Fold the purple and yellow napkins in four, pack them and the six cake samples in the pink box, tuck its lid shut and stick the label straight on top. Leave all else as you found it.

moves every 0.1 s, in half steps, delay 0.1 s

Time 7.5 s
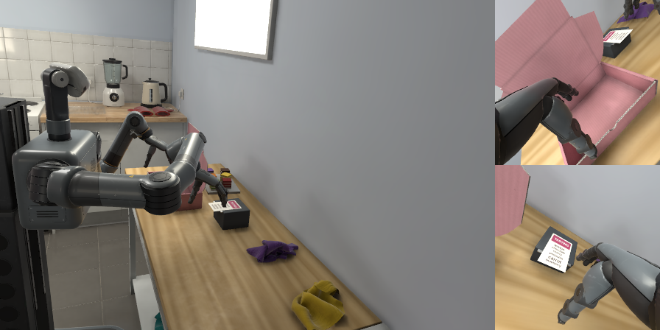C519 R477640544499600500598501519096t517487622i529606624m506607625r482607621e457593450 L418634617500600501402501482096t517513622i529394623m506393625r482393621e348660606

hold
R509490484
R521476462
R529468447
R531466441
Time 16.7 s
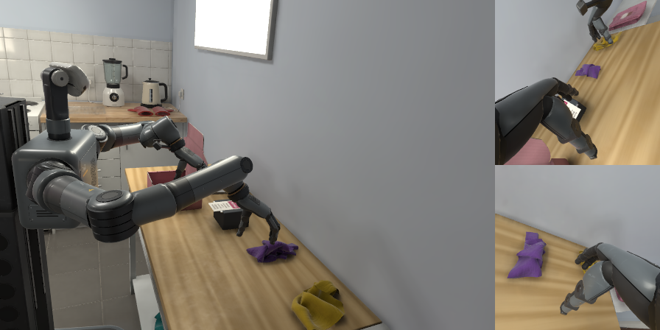C519 R520636484500600500600500493077t517500625i528594625m506593625r483595621e442591413 L463625547500600500401500511096t517513622i529394623m506393625r482393621e400601629

R497522543500520500500t500507499i499493500m500495500r501494500
R497522543500520500500t500509499i500495500m500495500r501490500
R497522543500520500500t500505500i499493500m500493500r501494500
R497524543500520500500t500504500m500493500r500495500
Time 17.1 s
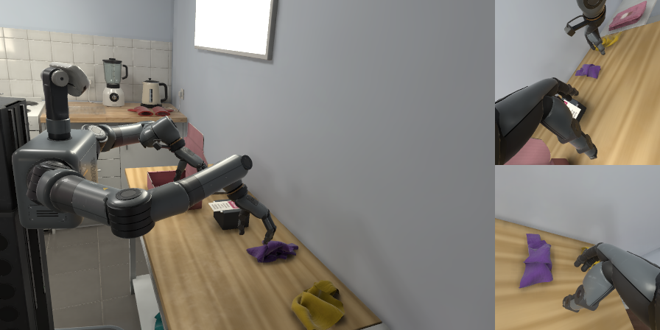C519 R520641494500600501597500477062t517508624i527586625m506587625r484587621e448593422 L463625547500600500401500511096t517513622i529394623m506393625r482393621e400601629

R499522542500520500500t500504500i500495500m500495500r500495500
R499524539500516500500i500495500m500495500
R501528533500512500500t500504500i500495500m500495500r500495500
R501528531500510500500t500504500i500495500m500495500r500495500
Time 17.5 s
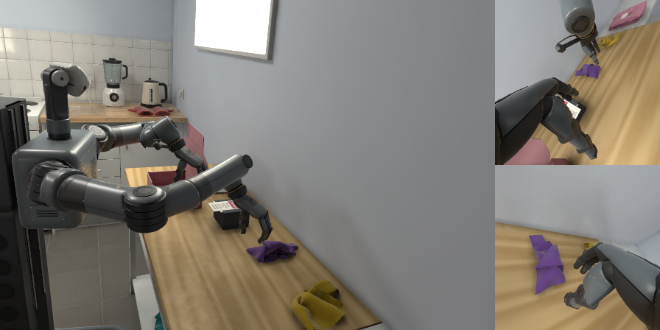C519 R520646503500600500593500463051t517513623i527580625m506580625r484580621e453596433 L463625547500600500401500511096t517513622i529394623m506393625r482393621e400601629

R500528529499508498500t500504500i500495500m500495500r500495500
R501530531500508500500t500504500i500495500m500495500r500495500
R500526529500508500500t499504500
R499516517500506500500t499504500m500498500
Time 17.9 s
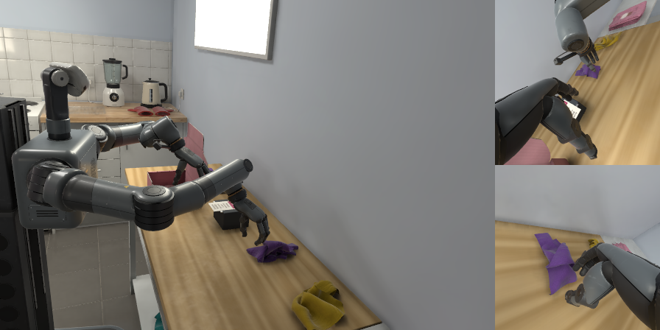C519 R520653509500600500590500457040t517517623i526574625m506574625r485574621e456598440 L463625547500600500401500511096t517513622i529394623m506393625r482393621e400601629

Rt500505499i500497499m500498499
Rt501510498i499494499m500497499
Rt501500500i500499500m500499500
R500502500t500498501i500502501m500501501
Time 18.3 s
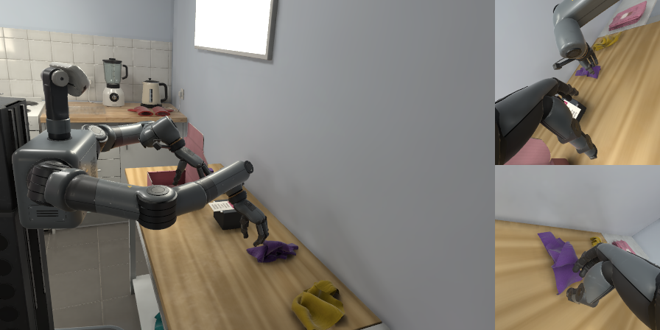C519 R520655511500600500589500454031t517523623i526570624m506571624r485573621e456599443 L463625547500600500401500511096t517513622i529394623m506393625r482393621e400601629

R501514502
R502526503
R502530503
R502532503
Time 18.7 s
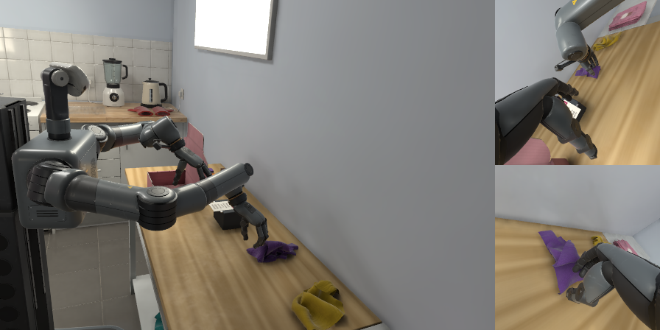C519 R520658512500600500589500455034t517521624i526572625m506572625r485573621e456601444 L463625547500600500401500511096t517513622i529394623m506393625r482393621e400601629

R501532502
R501530502
R501522502500498500500
R500516500
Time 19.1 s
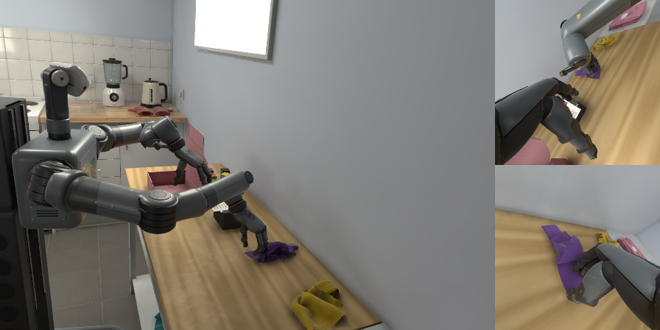C519 R521665512500600500589500455034t517521624i526572625m506572625r485573621e456603445 L463625547500600500401500511096t517513622i529394623m506393625r482393621e400601629

R500514500
R500514500
hold
hold
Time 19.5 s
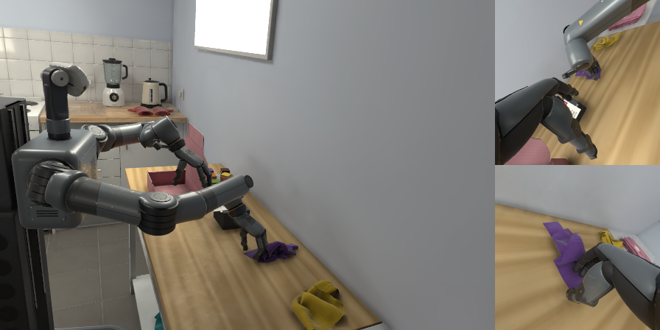C519 R521668512500600500589500455034t517521624i526571625m506572625r485573621e456605445 L463625547500600500401500511096t517513622i529394623m506393625r482393621e400601629

hold
Rt500501500i500499500m500499500r500497500
Rt500505499i500497499m500498499r501493500
Rt500503500i500497500m500497500r500498500
Rt500504500i500498500m500499500r500495500
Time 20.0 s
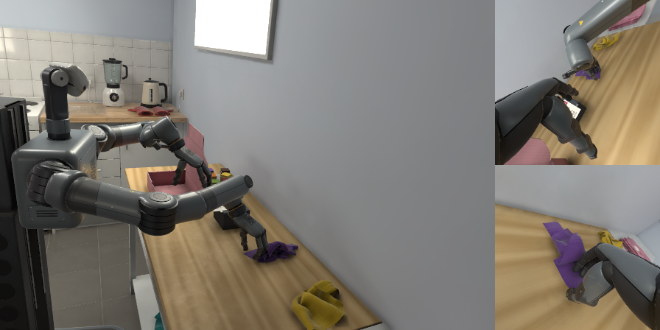C519 R521668512500600500589500455032t517522624i526571625m506571625r485570621e456605445 L462625547500600500401500511096t517513622i529394623m506393625r482393621e400601629

Rt501510498i500494499m500497499
Rt500501500i500499500m500499500r500499500
Rt500506498i500496499m500497499r500497500
Rt499497501i500500501m500499501r500501500
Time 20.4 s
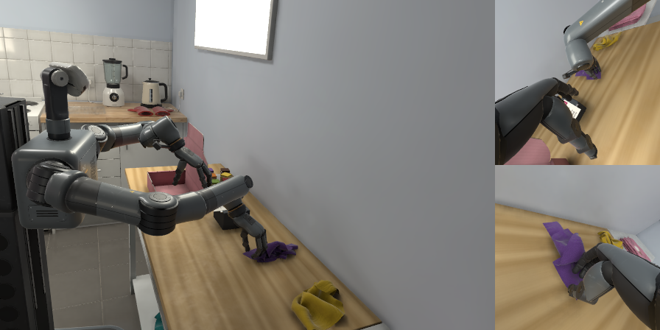C519 R521668512500600500589500455021t517530622i525567624m506567624r486565621e456605445 L463625547500600500401500511096t517513622i529394623m506393625r482393621e400601629

Rt500501500m500500501r500498500
Rt500507499i500496500m500498500r500498500
Rt500501501i500497500m500497500r500499500
Rt500501500m500498499r500497500
Rt500497501m500498500r500499500
Rt500502500r500496500
Rt501509498i500495499m500497500
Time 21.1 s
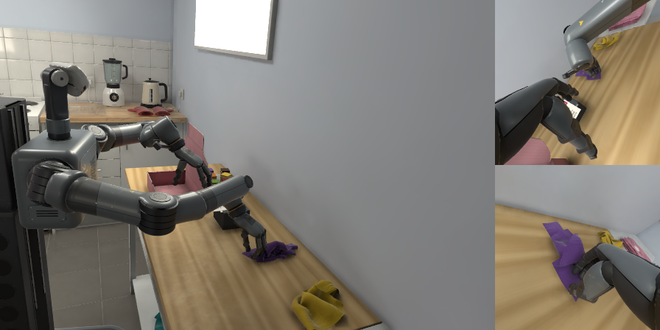C519 R521668512500600500589500455018t517531623i525565625m506565624r486563621e456605445 L463625547500600500401500511096t517513622i529394623m506393625r482393621e400601629

Rt501516495i499491497m500496498
Rt500499500i500499500m500500501r500501500
Rt500500501i500499500m500499500r500498500
Rt500502500i500498500m500499500
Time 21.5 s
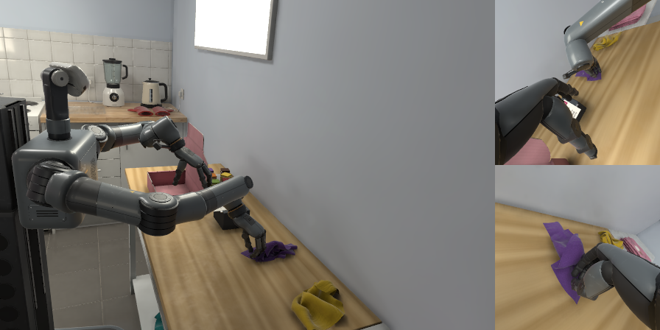C519 R521668512500600500589500455005t518539621i525560623m506562624r486561621e456605445 L463625547500600500401500511096t517513622i529394623m506393625r482393621e400601629

Rt499496502i500500502m500499501r500501500
Rt500501500i500500501m500498500r500498500
Rt500505498i500497499m500497499r500497500
Rt501509497i500496498m500495499r500495500
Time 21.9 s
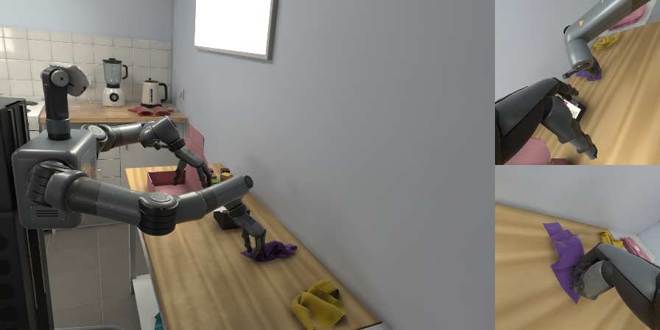C519 R521668512500600500589500455006t517538623i525559624m506560624r486559621e456605445 L463625547500600500401500511096t517513622i529394623m506393625r482393621e400601629

Rt501507498i500497499m500497499
Rt501505499i500497500m500498500
Rt499492503i500503502m500500501r500502500
Rt499493502i500503501m500501501r500500499
Rt500502500i500498500m500499500r500498500
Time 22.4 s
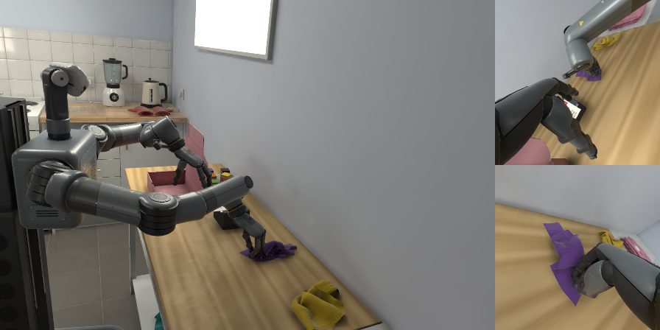C519 R521668512500600500589500455000t518544621i524557624m506557624r487555621e456605445 L463625547500600500401500511096t517513622i529394623m506393625r482393621e400601629

R500502500t500497501i500502501m500501501r500499500
Rt500502500i500499500m500499500r500498500
Rt501505498i500497499m500498499r500498500
Rt502517493i499491496m500494497
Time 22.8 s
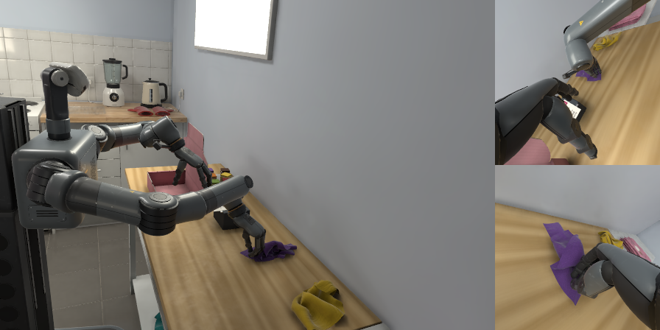C519 R521668512500600500589500455000t517540623i524557624m506557624r487554621e456605445 L463625547500600500401500511096t517513622i529394623m506393625r482393621e400601629

Rt504526487i499486494m500492496
Ri499486494
Rt504521489
Rt500492503i500502501m500502502r500497500
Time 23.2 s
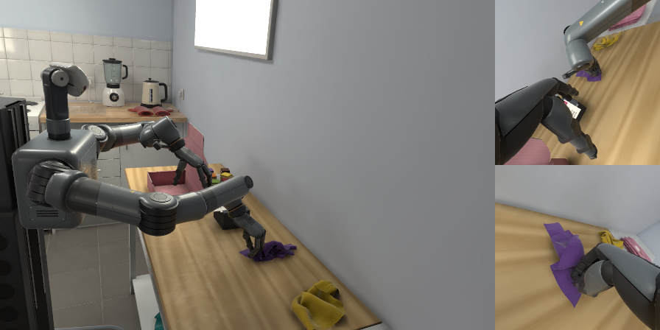C519 R521668512500600500589500455000t517548620i524555623m506553623r487552621e456605445 L463625547500600500401500511096t517513622i529394623m506393625r482393621e400601629

Rt500495504i500499501m500499502r500495500
hold
Rt500500502i500497501m500496501
Rt500504500i500496500m500495500
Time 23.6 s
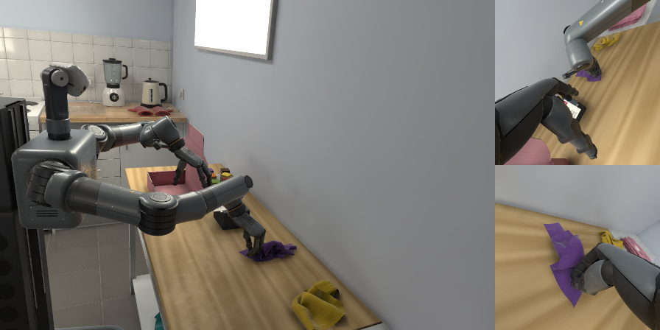C519 R521668513500600500589500455000t516542624i524555624m506553625r487548621e456605445 L463625547500600500401500511096t517513622i529394623m506393625r482393621e400601629

Ri500495500m500494500
Ri499494499
Rt501509497i500495498m500496498
Rt503523492i499488495m500493496
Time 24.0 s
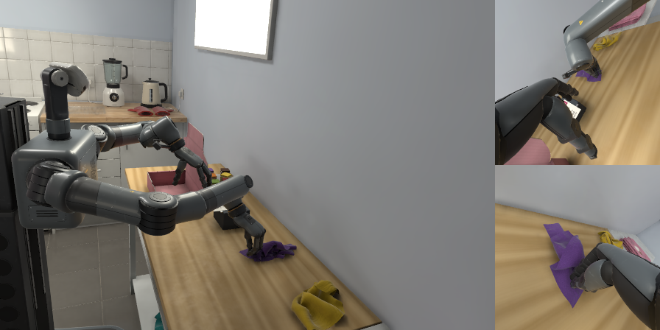C519 R521668512500600500589500455000t516541625i524552625m506549626r487548621e456605445 L463625547500600500401500511096t517513622i529394623m506393625r482393621e400601629

Rt505534485i499483492m500490494
Rt506536483i498481491m500489494
R500498500t506534483
R500492500m500488493
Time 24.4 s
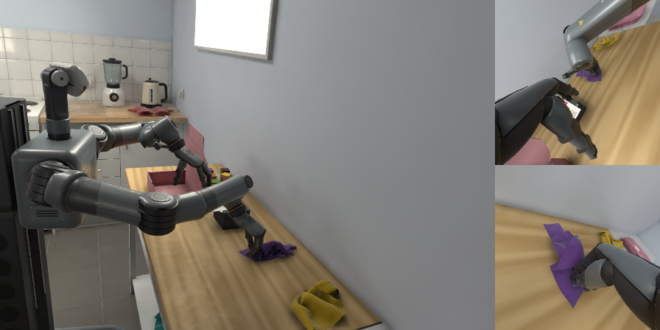C519 R521668512500600500589500455000t516546624i524552625m506550626r487548621e456605445 L463625547500600500401500511096t517513622i529394623m506393625r482393621e400601629

R500486500
R500484500
R500488500
R500494500
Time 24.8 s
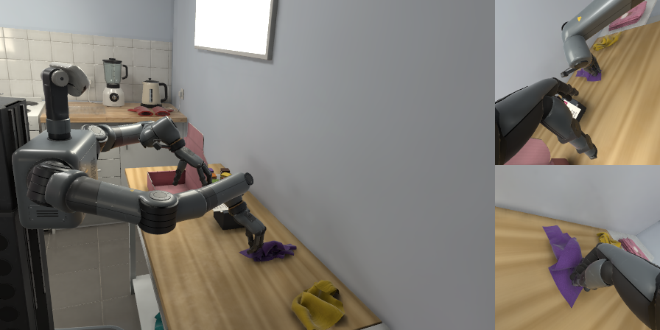C519 R521665513500600500590500455000t516546624i524552625m506550626r487548621e456604445 L463625547500600500401500511096t517513622i529394623m506393625r482393621e400601629

hold
Rt501496500i500499500m500501499r500504500
Rt501495500i500500499m500502499
Ri500500499
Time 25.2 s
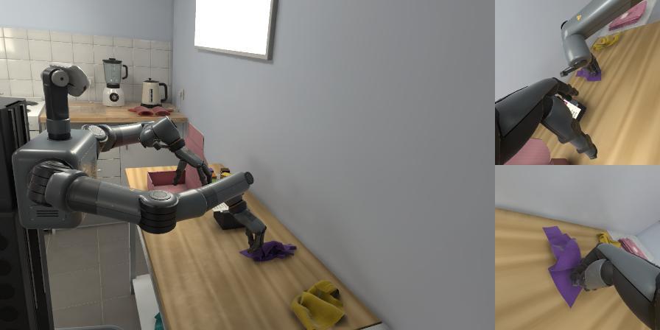C519 R521665513500600500589500455000t516544624i524553626m506551626r487549621e456603445 L463625547500600500401500511096t517513622i529394623m506393625r482393621e400601629

Rt500498499m500501500
Rt500503499i500498500m500499500
Rt500504499i500497500
R497500499500494500500t500502499i500499500m500501500r500502500
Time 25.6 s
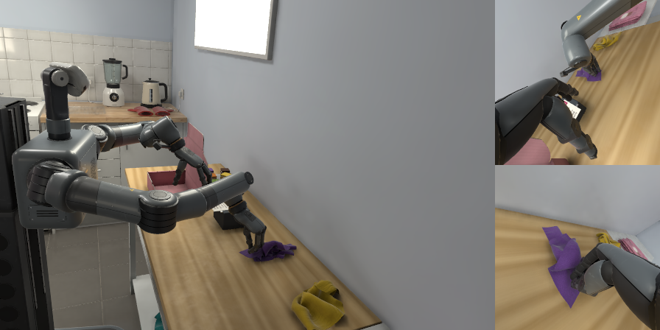C519 R521665513500600500589500455000t516541623i524553625m506552625r487551621e456603445 L463625547500600500401500511096t517513622i529394623m506393625r482393621e400601629

R497500499500488500500t501499500i500501500m500502500
R499500498500486500500t501491500i501508500m500507499r499508500
R499500498500486500500t501497500i500503500m500502500r500502500
R497502499501484502500t500493500i501507500m500507500r499507500
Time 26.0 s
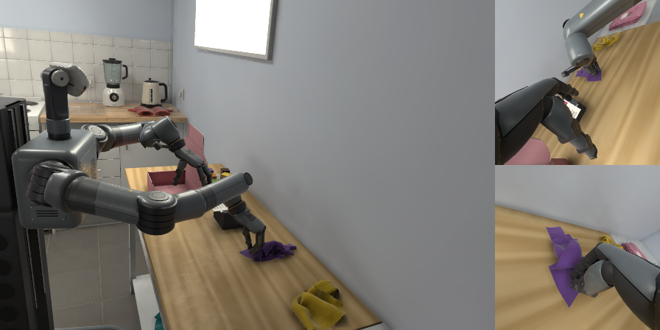C519 R520665512500600500593500463002t516538623i524556625m506556625r487556621e456603443 L463625547500600500401500511096t517513622i529394623m506393625r482393621e400601629

R497502499501484502500t500498500i500501499m500502500r500502500
R499500498500486500500t500493500i501507499m500508499r499508500e498504489
R498498501500486500500t500498500i500502500m500502500r500502500
R498500501500486500500t500493500i501507500m500507500r499507500
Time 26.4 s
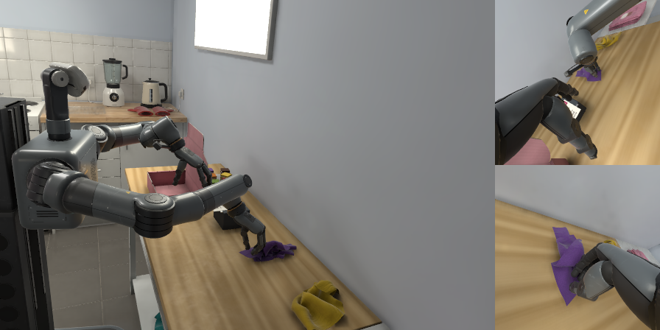C519 R520665512499600500597501474012t516533623i525561624m506561624r486561621e455603440 L463626547500600500401500511096t517513622i529394623m506393625r482393621e400601629

R499500498500486500500t500497500i500502500m500502500r500502500
R499500498501484502500t500492500i501507500m500508500r499508500
R497500499501486502500t500490500i501510500m500510500r499509500
R497506499500492500500m500509500
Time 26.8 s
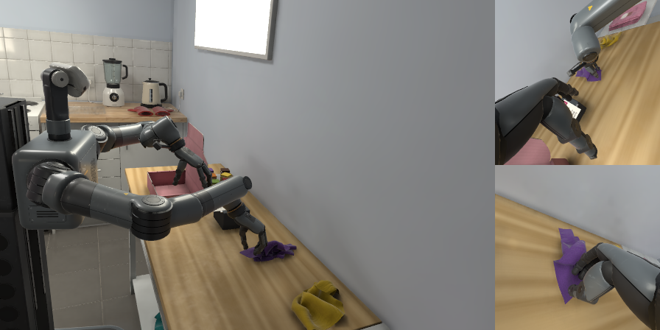C519 R520665512498600500599502485024t516527623i525567625m506567624r486567621e455603437 L463625547500600500401500511096t517513622i529394623m506393625r482393621e400601629

R500510500
R500512500r500502500
R500512500
R500510500
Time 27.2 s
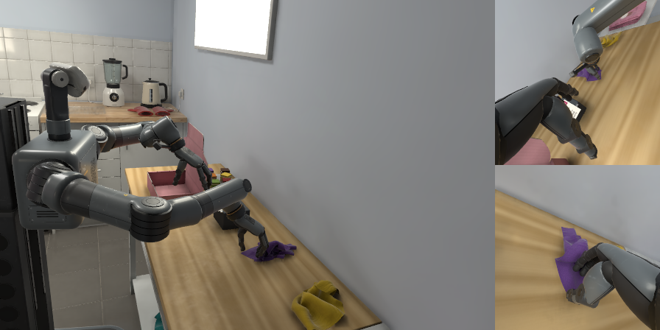C519 R519667512498600500599502487038t516520623i526574624m506574624r485574621e454604436 L463625547500600500401500511096t517513622i529394623m506393625r482393621e400601629

R500508500
R500508500
hold
Ri500501501
R499508498
Rt501502500i500499500m500498500r500498500
Rt501504500m500499500r500495500
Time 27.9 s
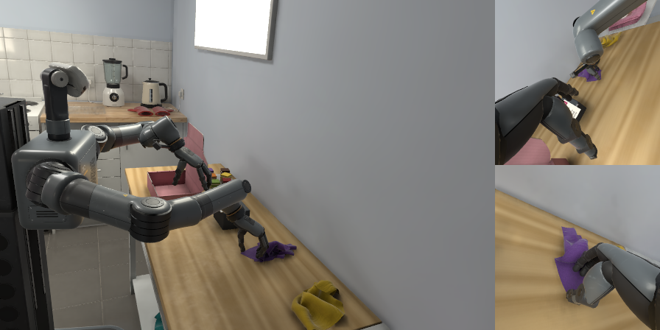C519 R519668512499600500599501487038t516519623i526573625m506574624r485574621e454605436 L462625547500600500401500511096t517513622i529394623m506393625r482393621e400601629

Rt500502500i500498500m500499500r500498500
Rt500504500r500495500
Rt501512497i499493499m500497499
Rt502520495i499489498m500494499
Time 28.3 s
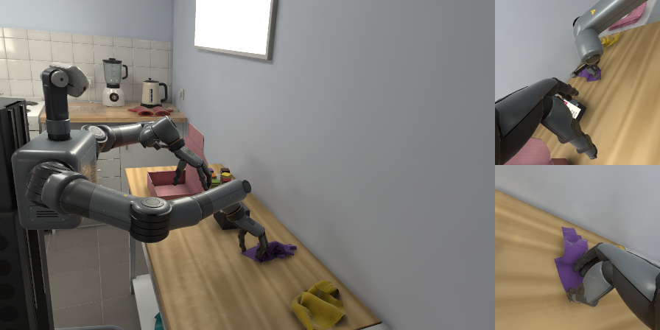C519 R520668512499600500599501487033t517523623i526572624m506573624r485570621e454605436 L462625547500600500401500511096t517513622i529394623m506393625r482393621e400601629

Rt502522493i499486497m500492498r500497500
Rt501515496r500497500
Rt498488504i500504502m500501501r500499500
Rt498485506i501507503r500498500
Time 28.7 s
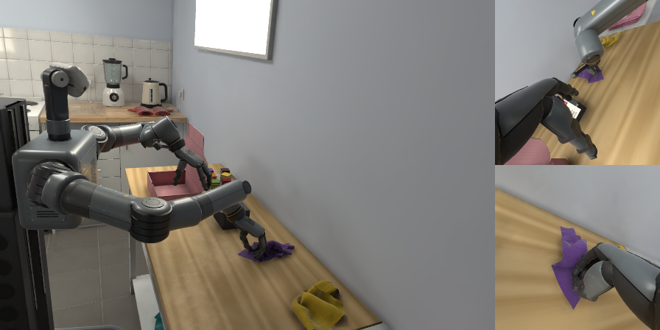C519 R520668512499600500599501487001t519545618i525559622m506565622r486566621e454605436 L463625547500600500401500511096t517513622i529394623m506393625r482393621e400601629

Rt499491504i500504502m500501502r500496500
Rt500495502i500503502m500498502r500499500
Rt500503499i500501500m500500501r500497500
Rt500497500i500503501m500498500r500502500
Rt500500501i500502501m500498500r500499500
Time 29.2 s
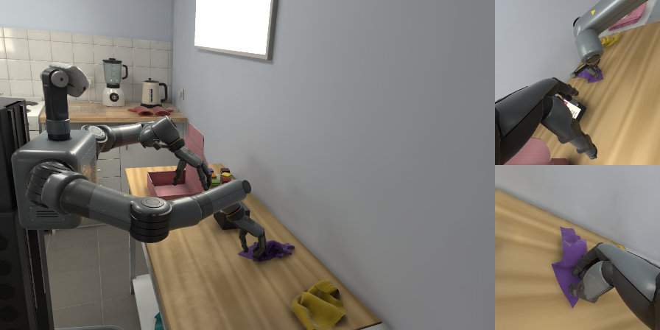C519 R519668512499600500599501487015t517532623i525561623m506565624r486563621e454605436 L462625547500600500401500511096t517513622i529394623m506393625r482393621e400601629

Rt500501500m500499500r500497500
Rt501509498i500498500m500498500
Rt501516495i500494498m500496499r500496500
hold
Rt501511496i500494498m500496498r500498500
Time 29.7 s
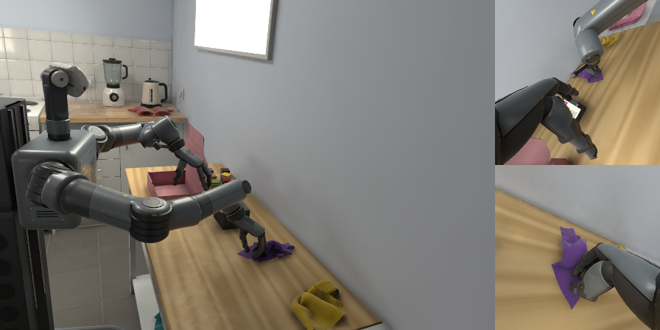C519 R519668512499600500599501487007t518538622i525559623m506563624r486560621e454605436 L463625547500600500401500511096t517513622i529394623m506393625r482393621e400601629

Rt499489503i500504502m500500501r500502500
Rt500492503m500502501r500499500
Rt500498501i500501501m500500501r500498500
Rt500497502i500501502m500498501r500499500
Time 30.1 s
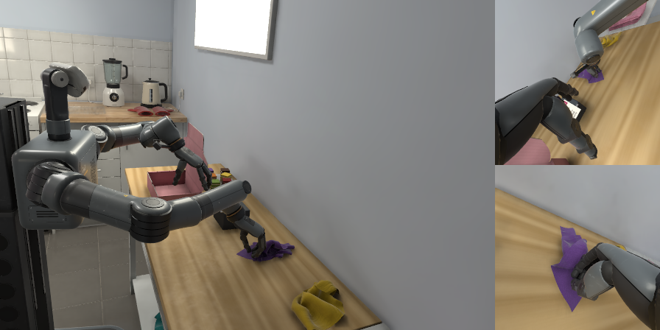C519 R519668512499600500599501487004t517538622i524557623m506560624r486560621e454605437 L463625547500600500401500511096t517513622i529394623m506393625r482393621e400601629

Rt500502500i500501500m500499500r500498500
Rt499496502i500502501m500500501r500501500
Rt500501500i500501500m500499500r500497500
Rt501506499i500497500m500498500r500497500
Rt500499500i500502501m500500501r500499500
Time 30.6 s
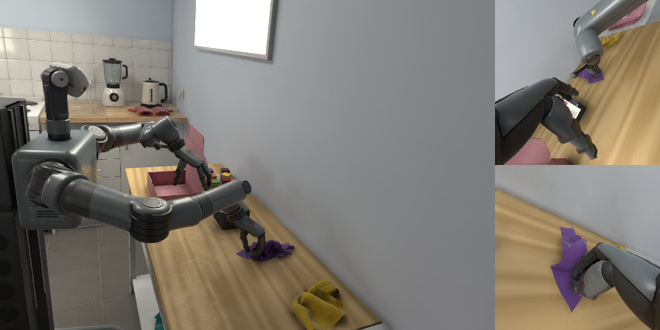C519 R519668512499600500599501487005t517537623i524557623m506559624r487557621e454605436 L462625547500600500401500511096t517513622i529394623m506393625r482393621e400601629

Rt500505499i500499500m500499500r500498500
Rt499498501i500501501m500499500r500497500
Rt500502501i500498501m500495500r500494500
Rt500501501r501494500
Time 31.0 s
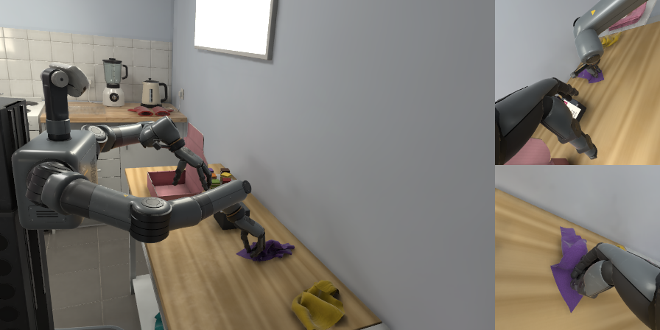C519 R520668512499600500599501487000t517540623i524556624m506558624r487554621e454605437 L463625547500600500401500511096t517513622i529394623m506393625r482393621e400601629

Rt500503500i500497500m500495500r500495500
Rt500504500i500496500m500495500
Rt500504500i500495500m500495500
Rt500505500m500495500
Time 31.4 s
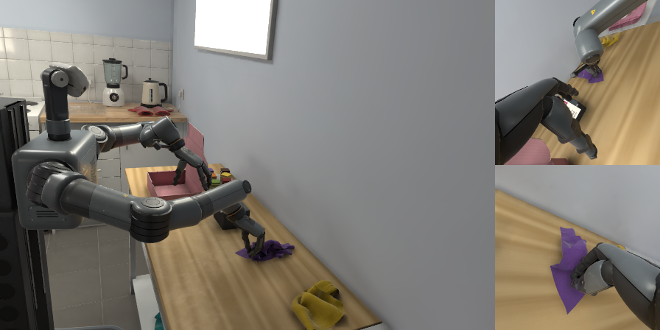C519 R520668512499600500599501487000t517541624i524553625m506552625r487548621e454605436 L463625547500600500401500511096t517513622i529394623m506393625r482393621e400601629

Rm500499499
Rt502516494i499491496m500495497
Rt504528487i499483493m500491495
Rt505535482i498479490m500489494
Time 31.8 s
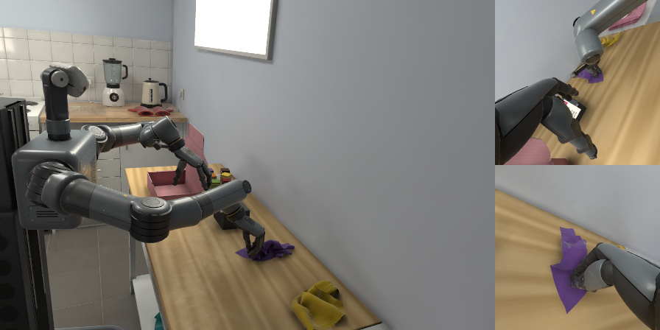C519 R520668512499600500599501487000t516543624i524551625m506550625r487548621e454605436 L463625547500600500401500511096t517513622i529394623m506393625r482393621e400601629

Rt506533483m500489495
hold
Rt506531484
R498500501t505525488i499485493m500492495r500501500
R498492501t503512495i499491496m500496497r500502500
R497486499500496500500t502495499i500505500m500505499r499506499
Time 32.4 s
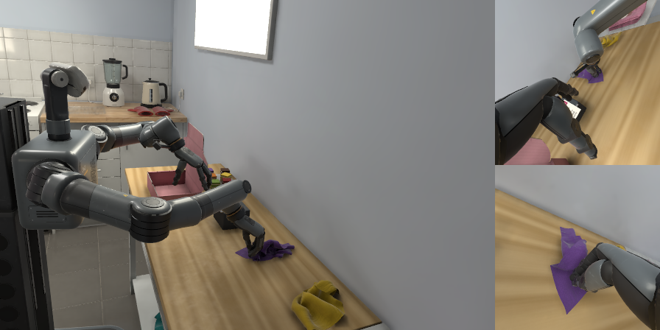C519 R519668512499600500599501487000t515545623i524551625m506550625r487548621e454605437 L463625547500600500401500511096t517513622i529394623m506393625r482393621e400601629

R497484499500494500500t501494500i500503500m500502500r500503500
R497490499499492498500t501493500i501507500m500506500r499507500
R497496499499490498500t500497501i500501500m500503501r500503500
R497500499501490497500t500493500i501505499m500508500r499508500
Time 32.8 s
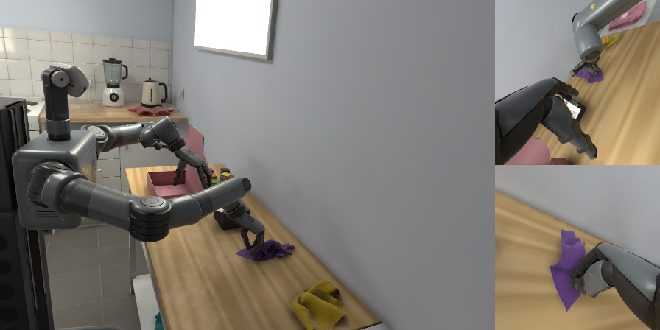C519 R519665512499600500600501491000t517540623i524555625m506553625r487553621e454603435 L463625547500600500401500511096t517513622i529394623m506393625r482393621e400601629

R497500499502492499500t500498500i500501499m500502500r500503500
R497500499500492500500t500493500i501506500m500507500r499507500
R496500501499492498500t500498500i500502500m500501500r500502500
R496500501501492497500t500493500i501507500m500507500r499507500
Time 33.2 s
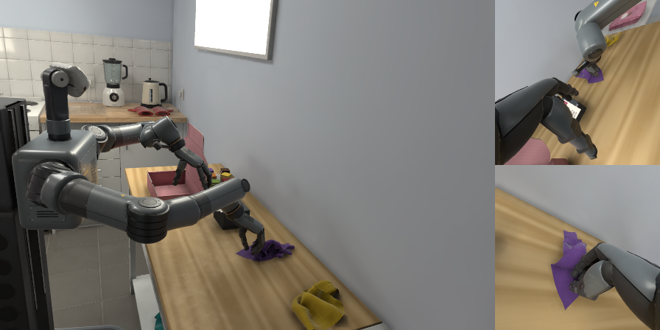C519 R518665512500600500600500498007t517535623i525559624m506559625r486559621e453603433 L463625547500600500401500511096t517513622i529394623m506393625r482393621e400601629

R497500499501492497500t500498500i500501500m500501500r500501500
R497500499499490498500t500493500i501506500m500506500r499506500
R497502499500490500500t500490500i501510500m500510500r499510500
R497504499t500488500i501512500m500513500
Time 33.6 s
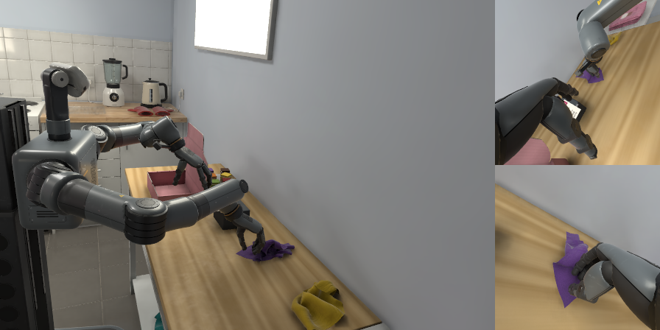C519 R518665512502600500600498505017t517530623i525564625m506563625r486564621e453603431 L463625547500600500401500511096t517513622i529394623m506393625r482393621e400601629

R498508501t500491500r499509500
R500512500
R500512500
R500510500i500501500
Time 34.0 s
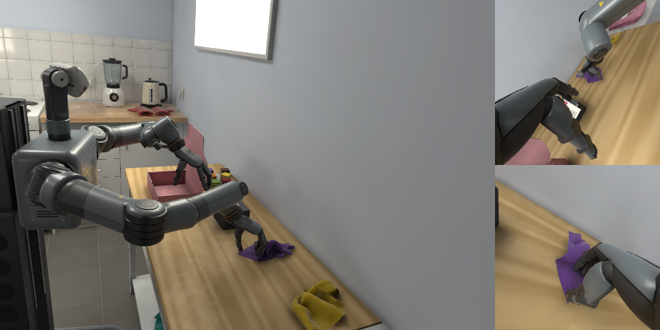C519 R517667512502600500600498507041t516519623i526575625m506576625r485575621e452604431 L463625547500600500401500511096t517513622i529394623m506393625r482393621e400601629

R500510500
hold
hold
Ri500502501
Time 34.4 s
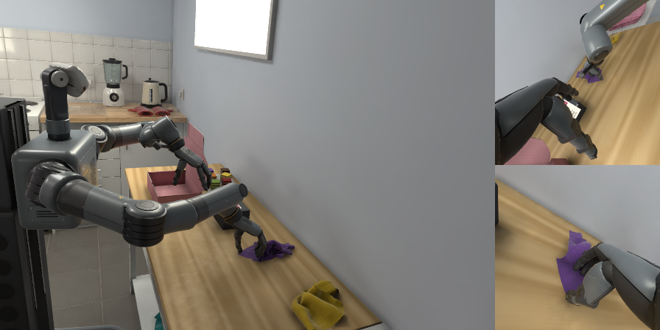C519 R517668512502600500600498507042t516518623i526575624m506576624r485576621e452604431 L462625547500600500401500511096t517513622i529394623m506393625r482393621e400601629

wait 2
R500508500500500500500
R500508500499500498500t500502500i500499500m500498500r500498500
Rt501504500i500498500m500499500r501494500
Rt501508499i500495499m500498499
